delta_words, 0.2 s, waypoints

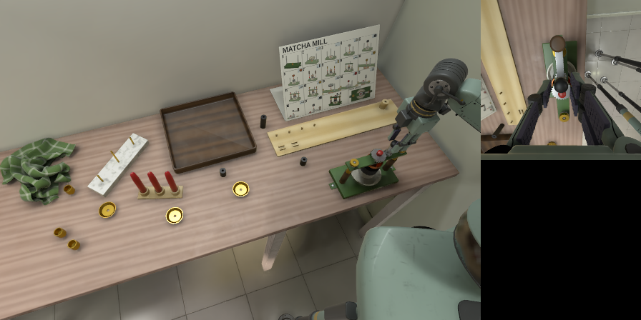R 451 733 491, 0 100 0, 23 0 -97, 31. Base. Camera 941, -1 86 51, 100 1 0

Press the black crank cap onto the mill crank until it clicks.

R up 14 tipaway 0 B500500500
